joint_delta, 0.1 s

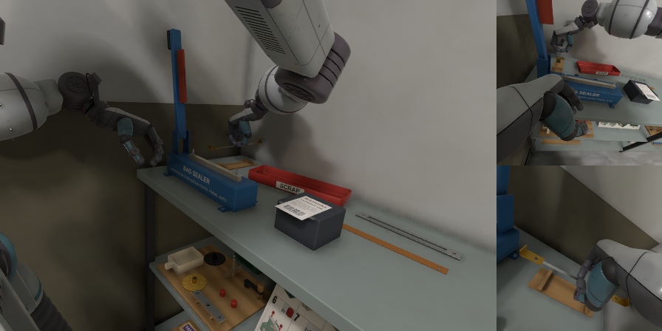R joints 78 -9 -84 47 94 -51 -43, 702 363 83, 0 3 -100, 2 100 3, 0, tips 24 47 133, 28 67 135, 9 55 83. L joints -32 15 30 140 66 -66 18, 293 273 107, 6 -71 -70, -98 -19 11, 30, tips 21 -33 153, 30 -83 155, 6 -83 155. Torso joints 554. Base. Camera -27 -439 334, 68 68 -29, 72 -68 10

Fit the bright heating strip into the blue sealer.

R525542493597466502605501t500503499i500498499m500500500 L500500500501499500500501t500500500i500500500m500500500 B500500500
